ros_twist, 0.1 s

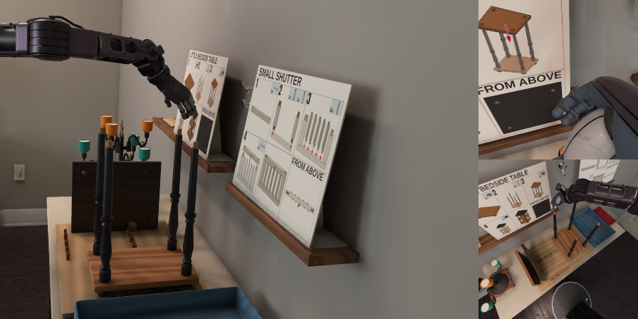R 653 -197 489, 20 60 -78, 82 -54 -20, 48, tips 12 9 104, 18 70 105, 4 70 105, -11 70 102, -23 71 92. Base. Camera 272 -1673 707, 36 91 -23, 93 -35 9

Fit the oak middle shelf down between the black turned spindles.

twist: {linear: {x: 0.003, y: 0.021, z: 0.002}, angular: {x: 0.00, y: 0.00, z: 0.00}}
gripper: {position: 0.048}
thumb: {thumb_x: 0.000, thumb_y: 0.000, thumb_z: 0.000}
index: {index_x: 0.000, index_y: 0.000, index_z: 0.000}
middle: {middle_x: 0.000, middle_y: 0.000, middle_z: 0.000}
ring: {ring_x: 0.000, ring_y: 0.000, ring_z: 0.000}
little: {little_x: 0.000, little_y: 0.000, little_z: 0.000}
cmd_vel: {linear: {x: 0.008, y: 0.240}, angular: {z: 0.01}}
